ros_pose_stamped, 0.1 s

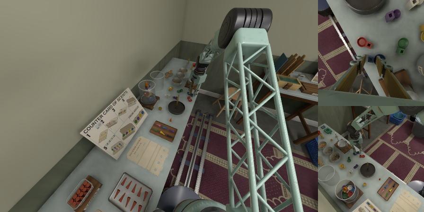R 937 287 38, 0 0 -100, 56 83 0, 43. Base. Camera 50 244 781, 59 28 -76, 43 -90 0
pose: {position: {x: 0.9370, y: 0.2871, z: 0.0376}, orientation: {x: -0.295, y: -0.955, z: 0.001, w: 0.002}}
gripper: {position: 0.0430}
base: {forward: 0.0000, left: 0.0000, turn_left: 0.000}

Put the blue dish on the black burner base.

pose: {position: {x: 0.9370, y: 0.2871, z: 0.0376}, orientation: {x: -0.291, y: -0.957, z: 0.001, w: 0.002}}
gripper: {position: 0.0120}
base: {forward: 0.0001, left: 0.0000, turn_left: 0.000}
